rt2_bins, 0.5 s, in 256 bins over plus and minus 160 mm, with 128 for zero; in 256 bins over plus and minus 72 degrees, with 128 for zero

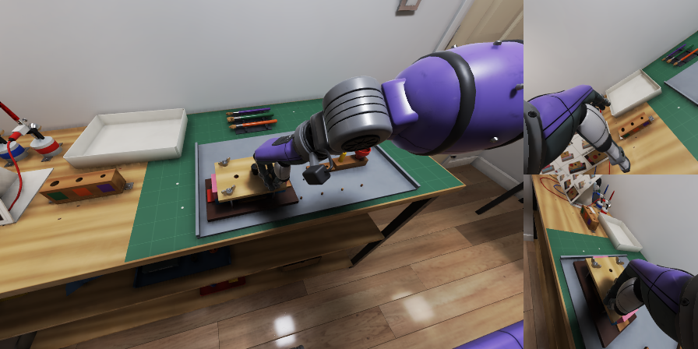R 421 -101 101, 0 0 -100, 78 62 0, 0, tips 10 43 123, 20 43 122, 4 59 125, -13 57 122. L 476 353 328, 0 0 -100, -100 0 0, 96, tips 15 12 123, 21 -106 124, 4 -106 125, -13 -107 122. Base. Head -14 48. Camera 177 -18 419, 65 -16 -74, -24 -97 0

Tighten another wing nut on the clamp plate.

0 130 129 128 128 128 112 255 128 129 127 128 128 128 128 128 128 128 128 128 128 128 128 128 128 128 0 128 128 128 128 128 128 128 128 128 128 128 128 128 128 128 128 128
